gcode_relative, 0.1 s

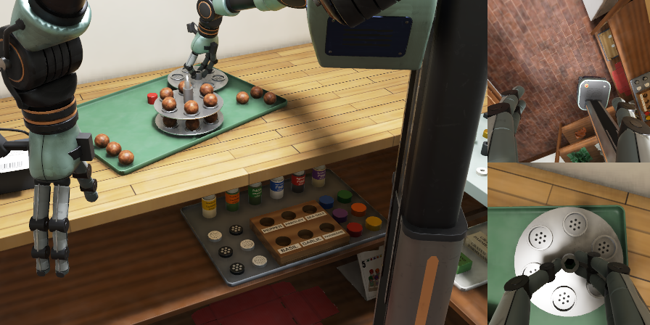R 442 -715 903, 26 -23 -94, -64 -77 1, 15, tips 0 -17 145, 12 16 146, -12 15 146. L 420 365 1153, 0 0 -100, 0 -100 0, 126, tips 0 75 145, 12 -74 147, -12 -74 147. Base. Camera 143 951 1620, 8 -85 -52, -100 -9 -1

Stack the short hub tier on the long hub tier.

T1 G91 G1 X-1.0 Y8.2 Z20.3 A-0.1 B0.1 C-0.7 S0.2
T1 M100 (index) 0.0 -1.4 -1.2
T2 G91 G1 X-0.3 Y-0.3 Z0.2
